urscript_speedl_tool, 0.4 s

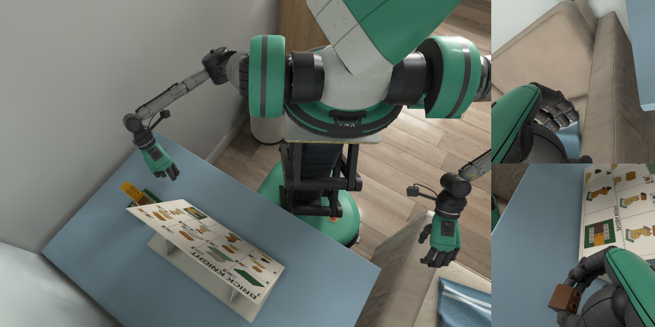R -305 998 496, -1 100 1, 64 1 -77, 26, tips 15 27 124, 23 68 125, 6 68 125, -9 40 59, -21 41 54. L 481 968 206, -4 99 -16, 14 17 98, 46, tips 15 -17 124, 21 -77 125, 4 -78 125, -12 -78 122, -27 -80 109. Base. Camera 1782, -4 89 46, 100 4 0

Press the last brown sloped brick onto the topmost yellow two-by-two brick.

speedl(in_tool([-0.120, 0.036, -0.152, 0.03, -0.01, 1.50]), a=5) # right
rq_move(226) # right
set_thumb([0.000, 0.000, 0.000]) # right
set_index([0.000, 0.000, 0.000]) # right
set_middle([0.000, 0.000, 0.000]) # right
set_ring([-0.002, 0.003, -0.003]) # right
set_little([-0.001, 0.003, -0.008]) # right
speedl(in_tool([0.000, 0.000, 0.000, 0.00, 0.00, 0.00]), a=5) # left
rq_move(133) # left
set_thumb([0.000, 0.000, 0.000]) # left
set_index([0.000, 0.000, 0.000]) # left
set_middle([0.000, 0.000, 0.000]) # left
set_ring([0.000, 0.000, 0.000]) # left
set_little([0.000, 0.000, 0.000]) # left
set_base([0.000, 0.000, 0.000])
